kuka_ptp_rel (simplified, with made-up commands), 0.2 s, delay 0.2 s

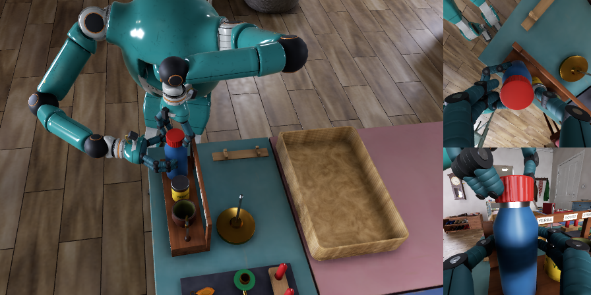R joints 70 42 -45 102 132 -34 17, 462 109 149, -8 100 -1, 100 8 1, 61, tips 0 -40 145, 12 37 146, -12 37 146. L joints 144 66 -92 110 -64 85 128, 459 117 230, 1 -1 -100, 54 84 0, 58, tips 0 38 146, 12 -37 147, -12 -37 147. Torso joints 354. Base. Camera 1151 300 1069, -63 -4 -78, -15 99 6

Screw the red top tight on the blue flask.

R: GRIP(45.8)
L: PTP_REL {A1 1.63, A2 -0.22, A3 -2.20, A4 -0.06, A5 0.75, A6 -0.96, A7 15.60}
L: GRIP(58.5)
